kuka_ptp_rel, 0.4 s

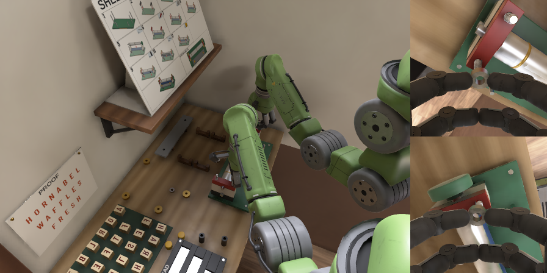R joints 34 -17 80 52 118 151 -83, 424 -432 941, 2 -1 -100, -97 24 -3, 12, tips 18 -15 131, 18 13 131, -18 6 128, -18 -7 128. L joints -48 -1 75 36 129 144 -60, 373 -167 943, -8 -6 -100, 59 -81 0, 12, tips 18 15 131, 18 -13 130, -18 -6 127, -18 7 127. Torso joints 714. Base. Camera 211 371 1678, 34 -62 -71, -87 -49 2

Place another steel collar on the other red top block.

R: PTP_REL {A1 0.09, A2 -0.04, A3 -0.93, A4 0.57, A5 0.77, A6 -0.34, A7 0.35}
R: GRIP(0.0)
L: PTP_REL {A1 0.11, A2 -1.95, A3 0.10, A4 2.31, A5 0.78, A6 -1.16, A7 0.69}
L: GRIP(0.0)
